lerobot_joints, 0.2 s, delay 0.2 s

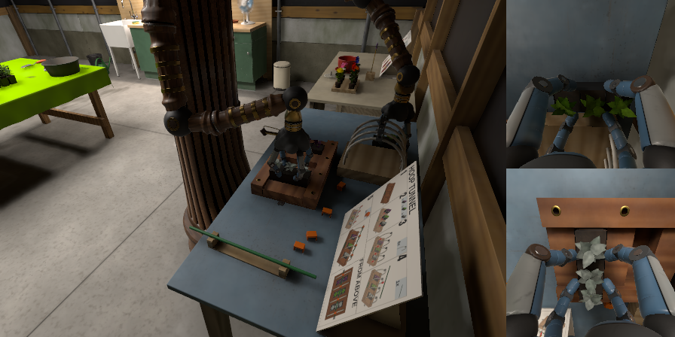R joints 55 15 -89 109 16 -109 -28, 505 -69 884, -1 -1 -100, 40 92 -1, 71, tips 0 -46 178, 46 1 178, 1 45 178, -45 -1 178. L joints 55 80 -128 80 85 -51 -82, 661 457 859, 0 0 -100, 38 92 0, 78, tips 0 48 179, 48 0 179, 0 -50 179, -49 0 179. Torso joints 530. Base. Camera 1027 -750 1510, -59 55 -58, 70 71 -4
{"right_j1.pos": 55.4, "right_j2.pos": 14.8, "right_j3.pos": -89.0, "right_j4.pos": 108.9, "right_j5.pos": 15.6, "right_j6.pos": -108.8, "right_j7.pos": -28.0, "right_grip.pos": 36, "right_thumb_x.pos": 0.0, "right_thumb_y.pos": -45.6, "right_thumb_z.pos": 177.7, "right_index_x.pos": 45.7, "right_index_y.pos": 0.7, "right_index_z.pos": 177.8, "right_middle_x.pos": 1.2, "right_middle_y.pos": 45.2, "right_middle_z.pos": 177.7, "right_ring_x.pos": -44.7, "right_ring_y.pos": -0.9, "right_ring_z.pos": 177.7, "left_j1.pos": 54.8, "left_j2.pos": 80.0, "left_j3.pos": -127.7, "left_j4.pos": 79.8, "left_j5.pos": 85.0, "left_j6.pos": -51.3, "left_j7.pos": -82.2, "left_grip.pos": 40, "left_thumb_x.pos": 0.0, "left_thumb_y.pos": 47.7, "left_thumb_z.pos": 179.1, "left_index_x.pos": 48.1, "left_index_y.pos": 0.0, "left_index_z.pos": 179.3, "left_middle_x.pos": -0.1, "left_middle_y.pos": -49.6, "left_middle_z.pos": 178.7, "left_ring_x.pos": -49.1, "left_ring_y.pos": -0.2, "left_ring_z.pos": 179.1, "t1.pos": 529.9, "forward.pos": 0.0, "left.pos": 0.0, "turn_left.pos": 0.0}

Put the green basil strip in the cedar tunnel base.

{"right_j1.pos": 57.5, "right_j2.pos": 14.1, "right_j3.pos": -91.1, "right_j4.pos": 106.8, "right_j5.pos": 14.5, "right_j6.pos": -106.3, "right_j7.pos": -28.9, "right_grip.pos": 29, "right_thumb_x.pos": 1.0, "right_thumb_y.pos": -33.6, "right_thumb_z.pos": 173.7, "right_index_x.pos": 26.8, "right_index_y.pos": -11.2, "right_index_z.pos": 170.7, "right_middle_x.pos": -10.5, "right_middle_y.pos": 27.2, "right_middle_z.pos": 170.7, "right_ring_x.pos": -27.6, "right_ring_y.pos": 11.1, "right_ring_z.pos": 170.7, "left_j1.pos": 54.7, "left_j2.pos": 79.3, "left_j3.pos": -127.9, "left_j4.pos": 78.9, "left_j5.pos": 84.5, "left_j6.pos": -51.0, "left_j7.pos": -82.5, "left_grip.pos": 30, "left_thumb_x.pos": 0.0, "left_thumb_y.pos": 36.1, "left_thumb_z.pos": 174.7, "left_index_x.pos": 30.7, "left_index_y.pos": -1.1, "left_index_z.pos": 173.7, "left_middle_x.pos": 0.5, "left_middle_y.pos": -33.1, "left_middle_z.pos": 173.4, "left_ring_x.pos": -31.5, "left_ring_y.pos": 1.2, "left_ring_z.pos": 173.7, "t1.pos": 530.0, "forward.pos": 0.0, "left.pos": 0.1, "turn_left.pos": 0.0}
